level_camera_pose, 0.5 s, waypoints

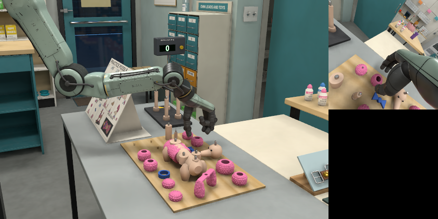R 128 477 1182, 0 100 1, 88 0 48, 55, tips 19 19 149, 31 93 150, 8 93 150, -13 48 80. Camera 1327, 0 32 95, 100 0 0
R532619545500600501588500548055t500500500i500500500m500500500r500500500

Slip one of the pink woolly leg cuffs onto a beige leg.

R532629545500600500589500546056m500499500r500501500
